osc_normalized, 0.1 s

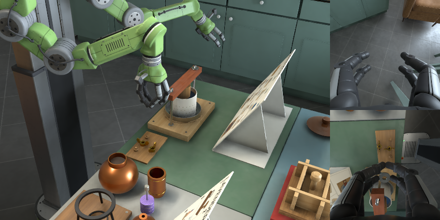R 405 -53 982, 0 -1 -100, -100 0 0, 0, tips 18 -5 146, 18 8 146, -18 19 146, -18 -22 146. L 348 665 928, 32 55 -77, 87 -50 0, 69, tips 19 43 147, 18 -43 146, -18 -42 147, -18 43 146. Base. Camera 950 -974 1676, -39 73 -56, 88 48 1

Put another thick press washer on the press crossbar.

[0.040, 0.100, 0.072, -0.005, 0.003, 0.115, 1.00, 0.000, 0.000, 0.000, 0.000, 0.000, 0.000, 0.000, 0.000, 0.000, 0.000, 0.000, 0.000, 0.000, 0.000, 0.000, 0.000, 0.000, 0.000, -0.11, 0.000, 0.000, 0.000, 0.000, 0.000, 0.000, 0.000, 0.000, 0.000, 0.000, 0.000, 0.000, 0.000, 0.000, 0.000]
